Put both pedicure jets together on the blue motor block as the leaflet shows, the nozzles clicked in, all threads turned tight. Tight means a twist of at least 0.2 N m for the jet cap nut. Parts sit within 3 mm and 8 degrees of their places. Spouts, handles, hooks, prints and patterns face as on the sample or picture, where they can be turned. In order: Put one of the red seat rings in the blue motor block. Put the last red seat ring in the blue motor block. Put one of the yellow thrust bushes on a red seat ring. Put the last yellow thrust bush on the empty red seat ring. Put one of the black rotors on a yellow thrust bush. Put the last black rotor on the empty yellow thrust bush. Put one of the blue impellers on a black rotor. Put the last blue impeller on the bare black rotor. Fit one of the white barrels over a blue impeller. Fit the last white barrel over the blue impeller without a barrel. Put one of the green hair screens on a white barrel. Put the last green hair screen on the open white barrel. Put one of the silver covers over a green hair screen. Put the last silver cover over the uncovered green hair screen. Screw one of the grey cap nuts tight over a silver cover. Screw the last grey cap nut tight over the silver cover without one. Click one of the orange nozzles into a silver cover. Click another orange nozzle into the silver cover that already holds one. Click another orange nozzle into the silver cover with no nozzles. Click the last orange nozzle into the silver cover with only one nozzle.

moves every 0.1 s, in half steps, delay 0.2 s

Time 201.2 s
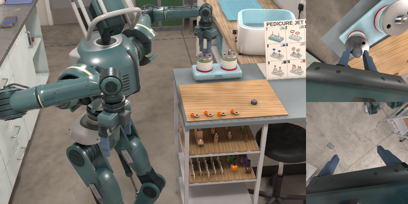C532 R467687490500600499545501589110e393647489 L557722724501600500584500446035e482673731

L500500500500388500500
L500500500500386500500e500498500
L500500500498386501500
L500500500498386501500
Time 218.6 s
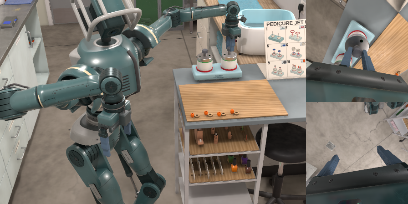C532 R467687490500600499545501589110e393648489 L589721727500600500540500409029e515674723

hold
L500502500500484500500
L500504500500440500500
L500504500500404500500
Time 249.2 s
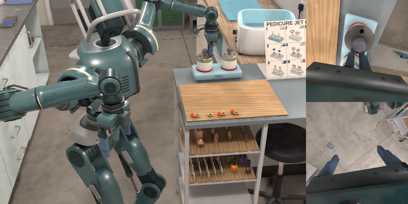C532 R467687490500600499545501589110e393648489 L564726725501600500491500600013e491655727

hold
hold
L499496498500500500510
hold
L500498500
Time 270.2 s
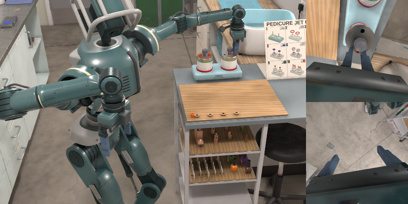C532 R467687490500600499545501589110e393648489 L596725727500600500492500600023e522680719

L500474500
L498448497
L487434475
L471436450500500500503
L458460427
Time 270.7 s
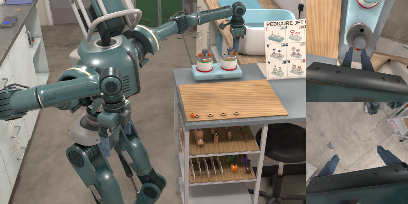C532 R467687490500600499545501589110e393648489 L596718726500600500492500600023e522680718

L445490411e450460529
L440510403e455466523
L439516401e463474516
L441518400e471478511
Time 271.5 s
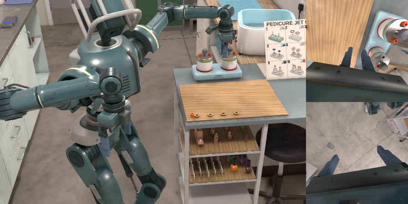C532 R467687490500600499545501589110e393648489 L574715689501600501492499600026e508669725

L442520402
L442520402
L443518404
L442518402
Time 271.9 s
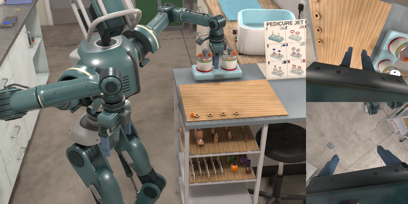C532 R467687490500600499545501589110e393648489 L561719669501600501492499600026e512672724

L442518402
L443520404
L444524405
L447534410
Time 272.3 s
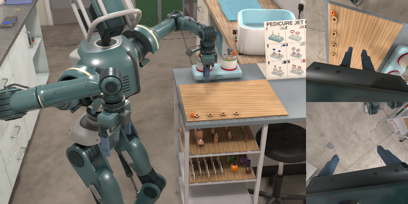C532 R467687490500600499545501589110e393648489 L548723648501600501492499600026e526683716

L449548414
L458568427
L469582446
L481576469
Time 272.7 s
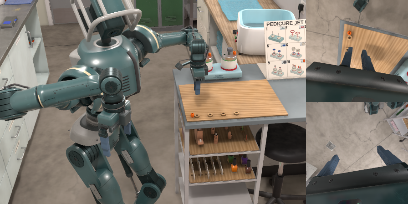C532 R467687490500600499545501589110e393648489 L537731629501600501492499600026e538698700

L491556489
L497530499
L500510500
hold
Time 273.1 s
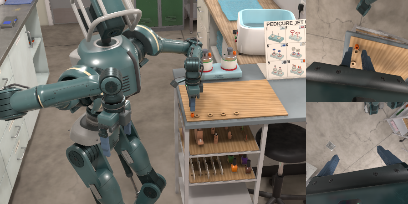C532 R467687490500600499545501589110e393648489 L534746624500600501492499600026e538705697

hold
hold
L500516500
L500530500
L500532500
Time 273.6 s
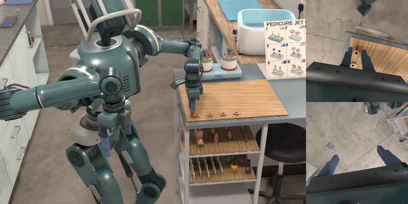C532 R467687490500600499545501589110e393648489 L534746624501600500492500600026e538704697

L500526500
hold
hold
L500500500
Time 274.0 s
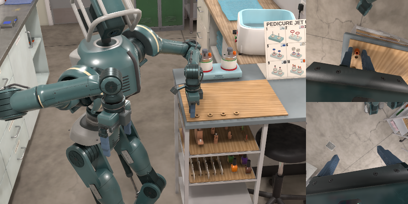C532 R467687490500600499545501589110e393648489 L534752624500600501492500600026e536706698

L500500500500500500474
hold
hold
hold
hold
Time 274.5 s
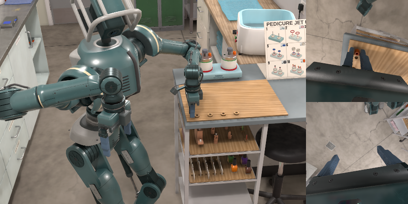C532 R467687490500600499545501589110e393648489 L534753624500600500492500600015e536707698

hold
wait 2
L500482500e507486500
L501460502e512480500
L505434511
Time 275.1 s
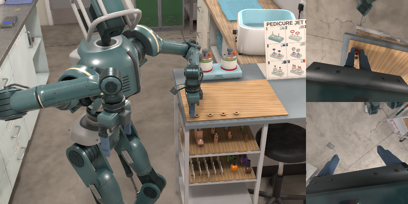C532 R467687490500600499545501589110e393648489 L534752624500600500492500600013e537706698

L512418523
L521416546
L529430567
L537446583
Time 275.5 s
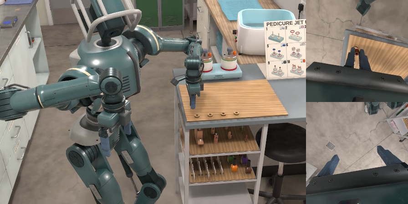C532 R467687490500600499545501589110e393648489 L536737627501600500492500600013e537697702

L541462590
L544474595501500502500
L545478597
L545480597
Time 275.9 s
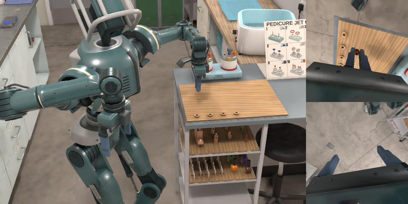C532 R467687490500600499545501589110e393648489 L544727645500600500492500600013e523681718

L545480597
L544480595
L545480597e448466515
L545482597
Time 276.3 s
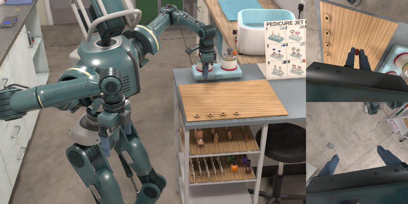C532 R467687490500600499545501589110e393648489 L554722666500600500492500600013e507667726

L546482598
L544480598
L544480598
L544480598
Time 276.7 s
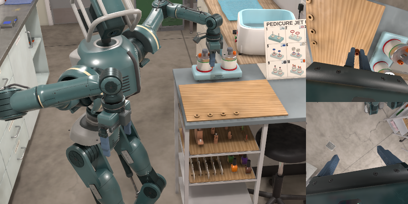C532 R467687490500600499545501589110e393648489 L563718686499600500492500600013e501663727

L545482597
L545484597
L546490594
L544502590
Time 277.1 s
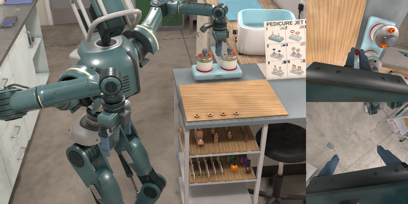C532 R467687490500600499545501589110e393648489 L572714704499600500492500600013e501662727

L538516580
L524526551
L510532520
L504522502500502500500
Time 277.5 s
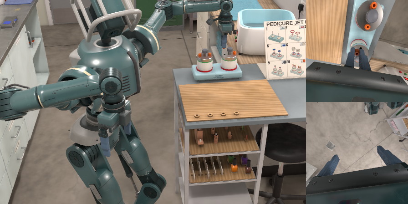C532 R467687490500600499545501589110e393648489 L581715725499600500492500600013e507667726

hold
hold
hold
L499510498
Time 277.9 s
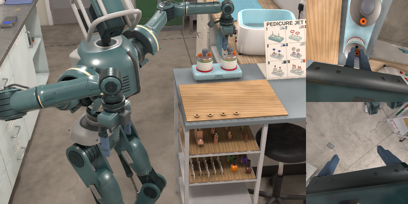C532 R467687490500600499545501589110e393648489 L582718726499600500493500600013e508667725

L500518500
L500522500
L500520500
L500518500
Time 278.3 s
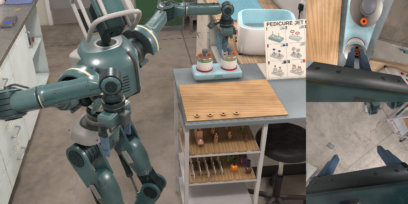C532 R467687490500600499545501589110e393648489 L582721726499600500493500600013e508667725

L500518500
L500520500
L500522500
L499526498
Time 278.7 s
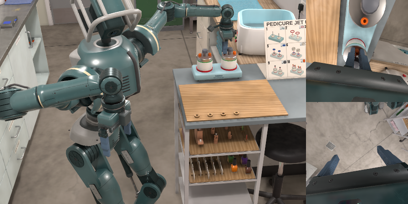C532 R467687490500600499545501589110e393648489 L582724726500600500493500600013e508667725

L500534500
L500540500
L500546500
hold
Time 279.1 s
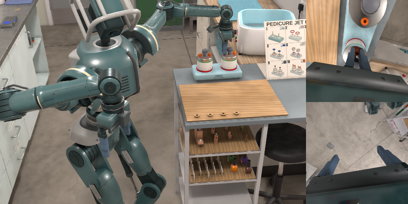C532 R466687490501600499545500589110e393648489 L582725726502600500492500600013e507667726

hold
hold
hold
L502528499
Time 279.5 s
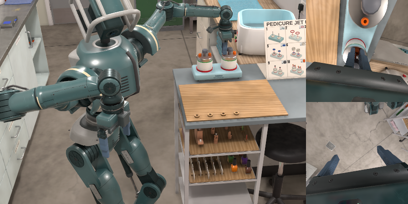C532 R466688490501600499545500589110e393648489 L582725726502600500492500600013e507667726

L502516499
L502506499
L500498500
L500496500
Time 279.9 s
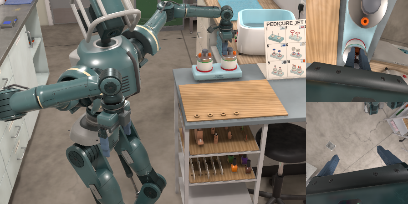C532 R467687490500600499545501589110e393648489 L582726726500600500493500600013e508667726

L500496500500500500500
hold
hold
L500500500
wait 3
L500500500500500500510
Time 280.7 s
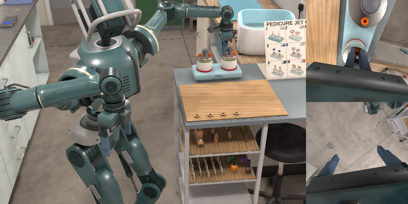C532 R467687490500600499545501589110e393648489 L582726726499600500493500600013e508667725

hold
hold
hold
L500490500
L500466500
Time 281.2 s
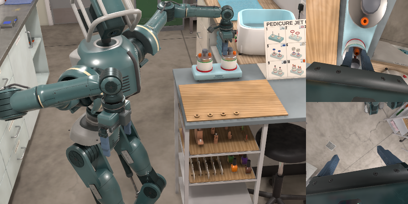C532 R467687490500600499545501589110e393648489 L582725726499600500493500600023e508667725

L500438500
L496420500
L476422503500500500517
L438440510
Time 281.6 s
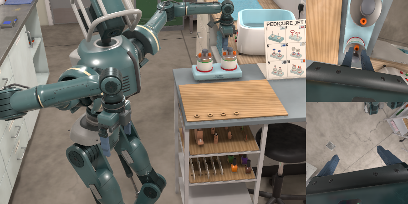C532 R467687490500600499545501589110e393648489 L582716726500600500493500600023e508667725

L406462515
L391480518
L397494516
L421500513
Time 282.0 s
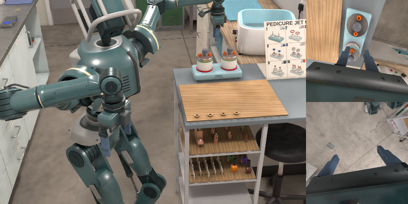C532 R467687490500600499545501589110e393648489 L565705729500600500493500600040e490657728

L449502508
L476500503
hold
hold
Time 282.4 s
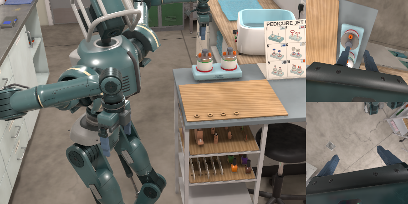C532 R467687490500600499545501589110e393648489 L552705731500600500493500600040e478653728

hold
hold
hold
hold
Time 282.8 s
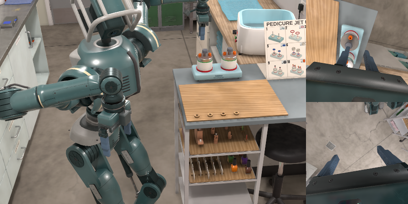C532 R467687490500600499545501589110e393648489 L552705731500600500493500600040e478653728

hold
hold
hold
hold
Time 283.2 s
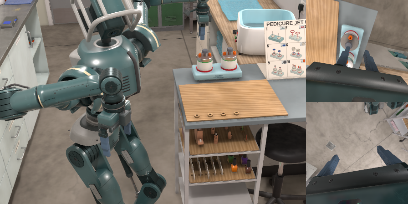C532 R467687490500600499545501589110e393648489 L553705731500600500493500600040e478653728

hold
hold
hold
hold
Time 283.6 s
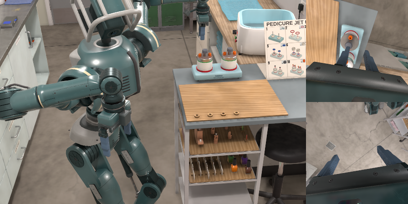C532 R467687490500600499545501589110e393648489 L553705731500600500493500600040e478653728

done
